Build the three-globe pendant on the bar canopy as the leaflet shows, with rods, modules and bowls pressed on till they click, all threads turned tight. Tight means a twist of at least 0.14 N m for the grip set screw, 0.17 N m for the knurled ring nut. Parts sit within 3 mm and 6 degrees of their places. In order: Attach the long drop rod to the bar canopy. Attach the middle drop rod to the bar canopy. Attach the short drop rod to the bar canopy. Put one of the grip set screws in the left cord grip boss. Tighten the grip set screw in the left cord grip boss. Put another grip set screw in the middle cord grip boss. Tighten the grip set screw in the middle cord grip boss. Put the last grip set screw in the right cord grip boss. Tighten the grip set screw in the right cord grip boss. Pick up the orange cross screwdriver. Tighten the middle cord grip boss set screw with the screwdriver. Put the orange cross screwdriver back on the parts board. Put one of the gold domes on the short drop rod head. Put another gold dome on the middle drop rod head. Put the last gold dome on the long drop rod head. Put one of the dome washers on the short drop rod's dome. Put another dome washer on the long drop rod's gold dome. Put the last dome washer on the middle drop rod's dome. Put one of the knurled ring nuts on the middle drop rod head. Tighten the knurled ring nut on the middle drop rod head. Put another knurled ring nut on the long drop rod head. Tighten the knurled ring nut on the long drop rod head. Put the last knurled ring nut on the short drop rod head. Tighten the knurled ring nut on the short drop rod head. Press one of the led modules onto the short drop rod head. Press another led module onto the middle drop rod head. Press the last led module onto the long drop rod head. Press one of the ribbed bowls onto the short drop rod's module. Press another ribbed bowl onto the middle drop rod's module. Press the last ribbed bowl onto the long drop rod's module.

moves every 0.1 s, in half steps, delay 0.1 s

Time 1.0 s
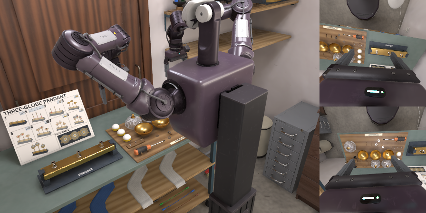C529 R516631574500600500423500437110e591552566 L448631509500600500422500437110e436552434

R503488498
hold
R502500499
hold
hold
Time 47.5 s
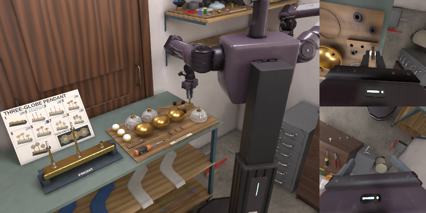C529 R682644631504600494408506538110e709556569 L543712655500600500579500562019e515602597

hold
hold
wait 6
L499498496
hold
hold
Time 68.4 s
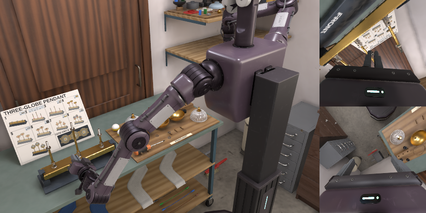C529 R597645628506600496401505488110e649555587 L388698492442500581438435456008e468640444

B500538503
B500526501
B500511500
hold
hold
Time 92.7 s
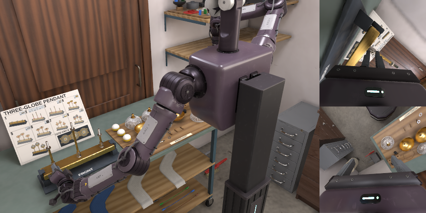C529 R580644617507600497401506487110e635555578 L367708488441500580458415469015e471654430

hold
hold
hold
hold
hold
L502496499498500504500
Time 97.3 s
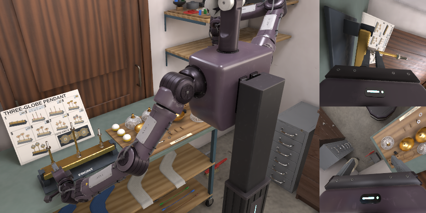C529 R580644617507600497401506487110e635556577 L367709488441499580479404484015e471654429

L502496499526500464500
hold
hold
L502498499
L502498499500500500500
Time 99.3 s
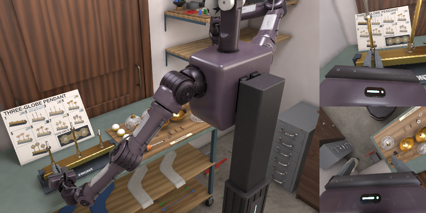C529 R580644617507600497401506487110e635555577 L367708488441500581576532556008e465652435

L500498500437498587500
L500498500439498585500
L502498499443500578500e498506530
L502498499453500564510
L502498499474500536507
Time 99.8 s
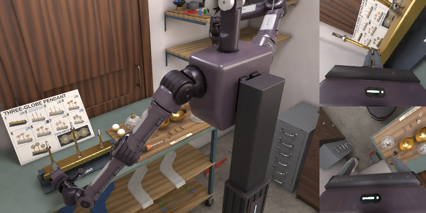C529 R580644617507600497401506487110e635555577 L367708488441500581521597516008e464654444

hold
hold
L502498499504498495500
L502498499522500471500
L502498499542500444500
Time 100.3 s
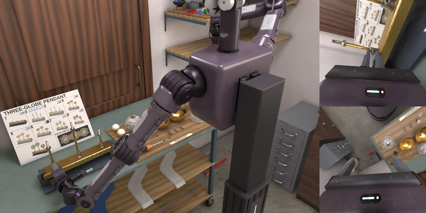C529 R580644617507600497401506487110e635555577 L367708488441500580515598512015e464655446

L503496501554500426500
L504498499560500416500
L503498498563500413500
L503498498563500413500
L503498501563502413500
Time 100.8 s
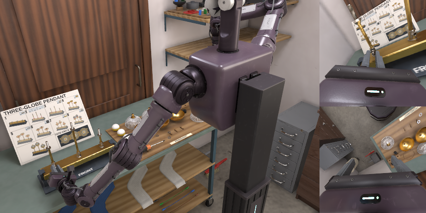C529 R580644617507600497401506487110e635555577 L367708488440499580572543554015e465653438

L502496499563502413500
L503498501563500413500
L502498499563500413500
L503498498562500412500
L503498498562500412500
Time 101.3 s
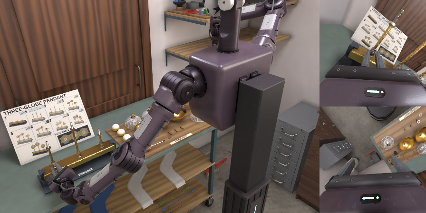C529 R580644617507600497401506487110e635555577 L367708488441499581567443548015e467652432

L502498499563500413500
L503498501563500413500
L503498501563502413500
L502498499561500415500
L503498498555500423500
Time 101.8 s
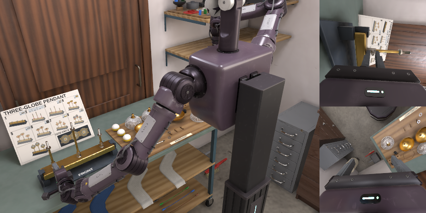C529 R580644617507600497401506487110e635555578 L367708488441499580486402489015e470654430

L503496498545500437500
L503498501526500464500
L503498501
hold
hold
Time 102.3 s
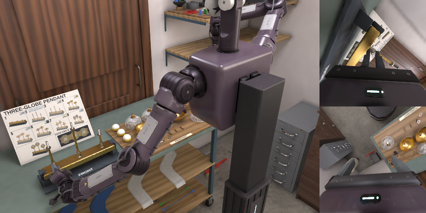C529 R580644617507600497401506487110e635555578 L367708488441499580458415468015e471655430

L502498499500500500485
hold
hold
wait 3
L502496499496500505500
L502496499478500529500
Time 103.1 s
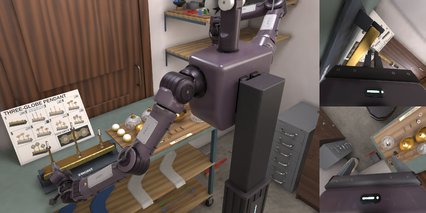C529 R580644617507600497401506487110e635555578 L367708488441499580458415469008e471654430

L502496499459500558500
L502498499447500575500
L502498499439500583500
L502498499437500587500
L502498499437500587500
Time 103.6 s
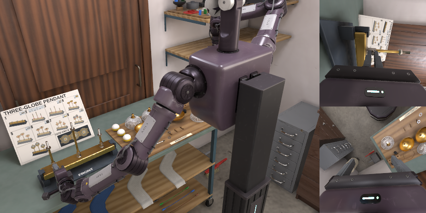C529 R580644617507600497401506487110e635555577 L367708488441500581510401507008e470653429

L502498499437500587500
L502498499438500588500
L502498499437500587500
L502498499437500587500
L502498499438500588500e491502520
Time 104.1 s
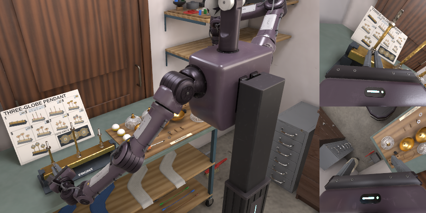C529 R580644617507600497401506487110e635555577 L367708488441500581574461554008e467652432

L502498499439500585500
L502498499439498585500
L502498499438498588500
L502498499437500587500
L502498499439500585500
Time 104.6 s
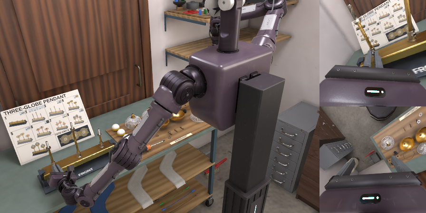C529 R580644617507600497401506487110e635555577 L367708488441499581564560548008e465653438

L501498497443500578500
L501498497453498564500
L502498499475498538500
L502498499492500513500
hold
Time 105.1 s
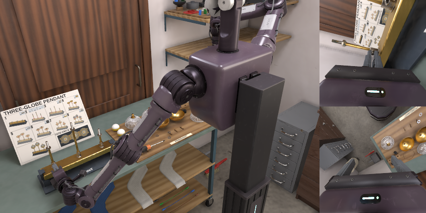C529 R580644617507600497401506487110e635555577 L367708488441499581511599509008e464655447

hold
L502498499500500500512
hold
hold
hold
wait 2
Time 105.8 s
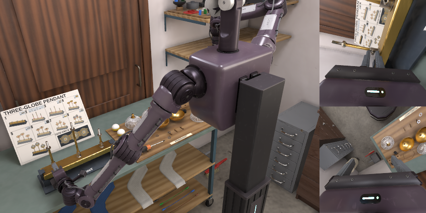C529 R580644617507600497401506487110e635555577 L367708488441499581510599508019e464655447

hold
hold
L514498481
L522490469e505494463
L519472474e489472440
L515456486
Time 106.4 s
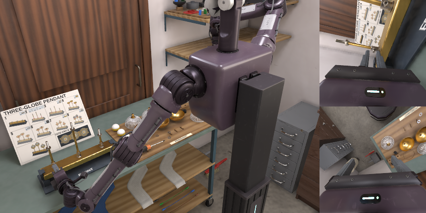C529 R580644617507600496401506487110e635555577 L369706484441500581511599508020e464652439

L515454486
L511446488
L505422497
L506402498
L514394493502500499500
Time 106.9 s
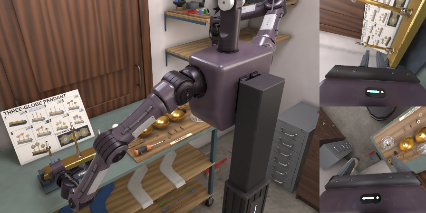C529 R580644617507600497401506487110e635555578 L371690481441500580511599508020e455632423

L525394486502502496516
L537398480505504492500
L547406491509504485500
L549422528516508473500
L548444566518510465500
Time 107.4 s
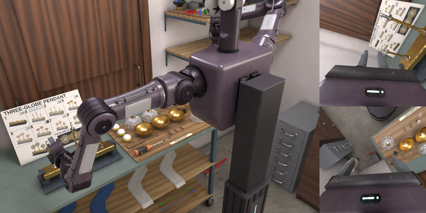C529 R580644617507600497401506487110e635555578 L381661481443502582524596515036e451593415

L544470593515510461500
L541490602512512464500
L539502604509512466500
L541508602506512465500
L545510602503514467500
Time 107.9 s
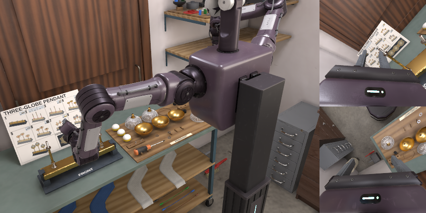C529 R580644617507600497401506487110e635555578 L390658506452510587555581520036e451588416

L547514601500514471500
L550516599499512472500
L553518596496514472500
L557518594494514473500
L562520591492514474500
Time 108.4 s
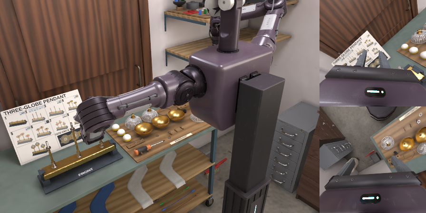C529 R580644617507600497401506487110e635555577 L403663534468522592577562512036e450598417

L566524586491516475500
L568524582488516474500
L574526581485516477500
L578530576481516479500
L584534570480518480500
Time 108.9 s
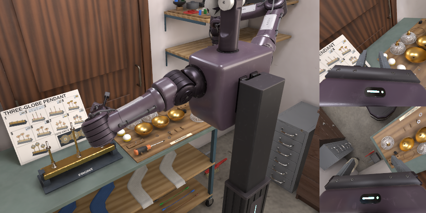C529 R580644617507600497401506487110e635555577 L424672561491539592591540491036e448620427

L588538562475518480500
L590542554472520483500
L593548544468520487500
L596558530462522489500
L593566514455524493500
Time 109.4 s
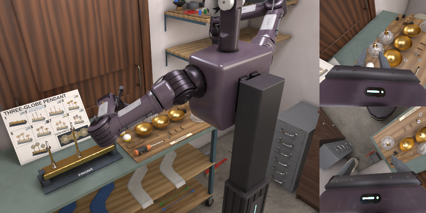C529 R580644617507600497401506487110e635555577 L449685576515563576592520465036e446632448

L582576490446524502500
L565586465440524511500
L538588437437524520500
L508584421437522527500
L478568419444518532500
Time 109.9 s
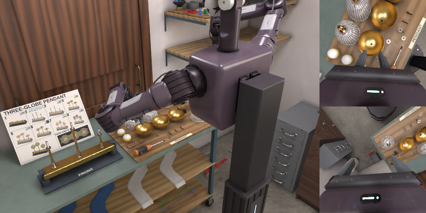C529 R581644617507600497401506487110e635555577 L463706567519593532581504442036e447633469

L465550428456514531500e504472562
L468534447469508522500e499468546
L475520469483504514500e501478531
L489510483e501490516
hold
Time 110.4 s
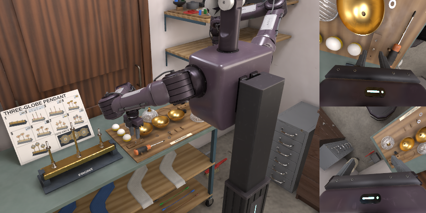C529 R581644617506600496401506487110e636556577 L456717553500600501575500434036e447628482

hold
L501498497
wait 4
L499500496
hold
hold
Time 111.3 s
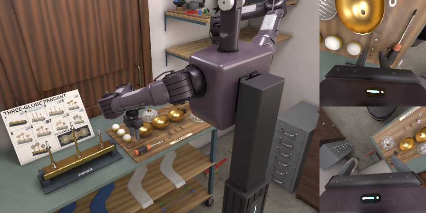C529 R581644617506600496401506487110e636556577 L456718553500600500575500434036e447627482

L501524497498500501486
L501544497
L503542498
L501532497
L501516497
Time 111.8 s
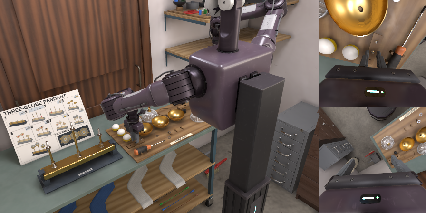C529 R580644617506600496401506487110e635556577 L456726553500600499575500434022e449630484

hold
L501498497
L501498497501500502478
hold
hold
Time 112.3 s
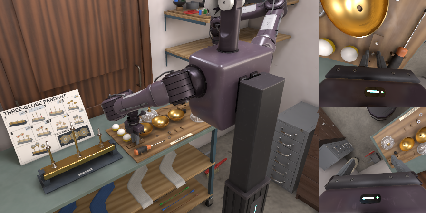C529 R581644617506600496401506487110e636556577 L456727553499600500575501434022e449631484

hold
hold
hold
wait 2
L501476497
L502448496501498497500
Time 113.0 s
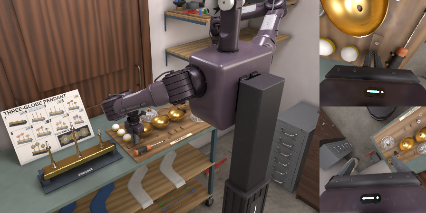C529 R581644617506600496401506487110e636556577 L456727553499600500575501434008e449631484

L515426486502486492500e477462484
L531420468502470484500e470456465
L546446453505446475500e475482435
L553478449508424468500
L543498455510414467500
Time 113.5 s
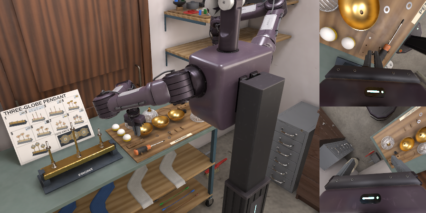C529 R581644617506600496401506487110e636556577 L463710547510599504588493453008e443623474

L526508466511412469500
L510512475512410471500
L495512482511410473500
L480510484514410474500
L465510482515410476500
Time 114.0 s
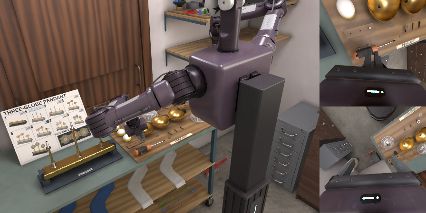C529 R580644617506600496401506487110e635555577 L468712539523593530589467532008e443626447

L451506480517410475500
L440500477521412474500
L429496475526414474500
L418492470529414474500
L410484461533416474500
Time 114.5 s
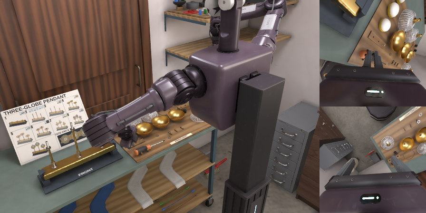C529 R580644617506600496401506487110e635555577 L453713533506580560526441576008e447618426

L403478454540420474500
L401470447546426475500
L402464442548432475500
L405460438551438476500
L410458435555444478500
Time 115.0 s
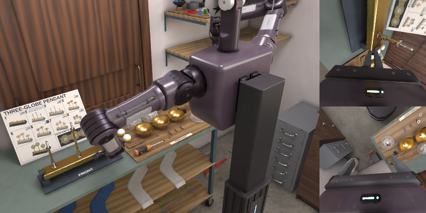C529 R580644617506600497401506487110e635555578 L427706520471555579459419541008e450609418

L414456430562452481500
L420464425567460482500
L433496434567470485500e519592514
L444530448562480488500e535630525
L461548480542490494500e545626528
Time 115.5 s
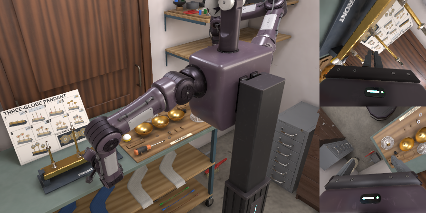C529 R580644617506600497401506487110e635555578 L404698501444515582439426472008e453619417

L474556505518496498500
L479540523
L483516528502498499500
L489504517
hold
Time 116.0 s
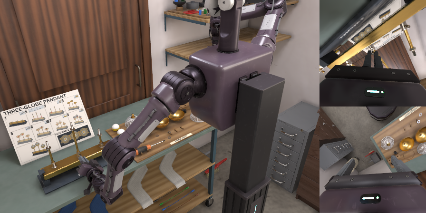C529 R580644617507600497401506487110e635555578 L395708502441499581438436455008e461642425

hold
hold
hold
hold
hold
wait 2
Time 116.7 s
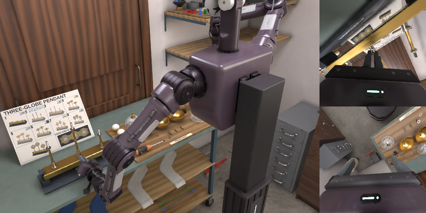C529 R580644617507600497401506487110e635555578 L395708503441500581438436455008e461642426

hold
hold
L503498501
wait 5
L499498506
L495498510501502502500
L493498512
L494498509
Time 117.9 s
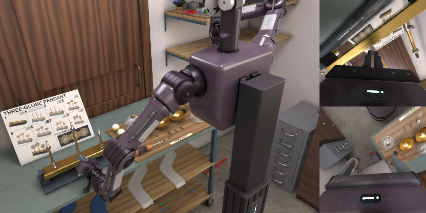C529 R580644617507600497401506487110e635555578 L394708504442499581438435455008e461643427

L498498504
hold
hold
L502498499478500529500
L502498499454500561500
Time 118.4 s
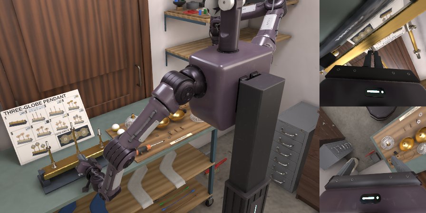C529 R580644617507600497401506487110e635555577 L393708505442499581440432457008e461643427

L500498500444500579500
L500498500439500585500
L502498499436500589500
L502498499435500590500
L502498499435500590500e487494516
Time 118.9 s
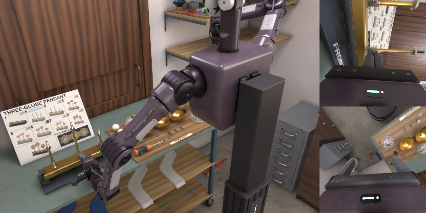C529 R580644617507600497401506487110e635555577 L393708506442501581512401509008e458641429

L502498499435500590500
L500498500435500590500
L502498499436500589500
L502496499436500589500
L503496498435500590500
